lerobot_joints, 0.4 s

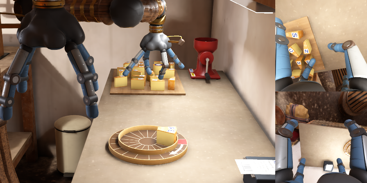R joints 38 107 -84 83 106 -98 -43, 756 -199 309, 0 0 -100, 0 100 0, 195, tips 0 -110 179, 109 0 179, 0 109 179, -109 0 179. L joints -1 94 93 120 -92 -86 41, 367 654 109, 0 -1 -100, 94 -34 1, 68, tips 0 44 179, 143 0 160, 0 -44 179, -146 0 158. Torso joints 268. Base. Camera 1370 -680 573, -60 73 -31, 77 64 1
{"right_j1.pos": 37.8, "right_j2.pos": 106.5, "right_j3.pos": -83.8, "right_j4.pos": 82.8, "right_j5.pos": 105.7, "right_j6.pos": -97.8, "right_j7.pos": -43.0, "right_grip.pos": 100, "right_thumb_x.pos": 0.0, "right_thumb_y.pos": -109.6, "right_thumb_z.pos": 178.9, "right_index_x.pos": 109.4, "right_index_y.pos": 0.0, "right_index_z.pos": 179.0, "right_middle_x.pos": 0.0, "right_middle_y.pos": 109.4, "right_middle_z.pos": 179.0, "right_ring_x.pos": -109.4, "right_ring_y.pos": 0.0, "right_ring_z.pos": 179.0, "left_j1.pos": -0.6, "left_j2.pos": 94.1, "left_j3.pos": 93.0, "left_j4.pos": 120.3, "left_j5.pos": -91.8, "left_j6.pos": -86.0, "left_j7.pos": 40.6, "left_grip.pos": 35, "left_thumb_x.pos": 0.0, "left_thumb_y.pos": 44.2, "left_thumb_z.pos": 178.7, "left_index_x.pos": 143.4, "left_index_y.pos": 0.0, "left_index_z.pos": 159.9, "left_middle_x.pos": 0.1, "left_middle_y.pos": -43.8, "left_middle_z.pos": 178.7, "left_ring_x.pos": -145.7, "left_ring_y.pos": 0.0, "left_ring_z.pos": 157.7, "t1.pos": 267.6, "forward.pos": 0.0, "left.pos": 0.0, "turn_left.pos": 0.0}

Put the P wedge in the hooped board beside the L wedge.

{"right_j1.pos": 37.9, "right_j2.pos": 106.2, "right_j3.pos": -84.0, "right_j4.pos": 83.1, "right_j5.pos": 105.4, "right_j6.pos": -97.5, "right_j7.pos": -42.9, "right_grip.pos": 100, "right_thumb_x.pos": 0.0, "right_thumb_y.pos": -109.6, "right_thumb_z.pos": 178.9, "right_index_x.pos": 109.4, "right_index_y.pos": 0.0, "right_index_z.pos": 179.0, "right_middle_x.pos": 0.0, "right_middle_y.pos": 109.4, "right_middle_z.pos": 179.0, "right_ring_x.pos": -109.4, "right_ring_y.pos": 0.0, "right_ring_z.pos": 179.0, "left_j1.pos": 14.5, "left_j2.pos": 92.7, "left_j3.pos": 93.0, "left_j4.pos": 113.3, "left_j5.pos": -91.2, "left_j6.pos": -86.2, "left_j7.pos": 23.7, "left_grip.pos": 35, "left_thumb_x.pos": 0.0, "left_thumb_y.pos": 44.3, "left_thumb_z.pos": 178.7, "left_index_x.pos": 146.4, "left_index_y.pos": 0.0, "left_index_z.pos": 157.0, "left_middle_x.pos": 0.1, "left_middle_y.pos": -43.6, "left_middle_z.pos": 178.6, "left_ring_x.pos": -145.8, "left_ring_y.pos": 0.0, "left_ring_z.pos": 157.6, "t1.pos": 274.4, "forward.pos": -0.1, "left.pos": 0.0, "turn_left.pos": 0.0}
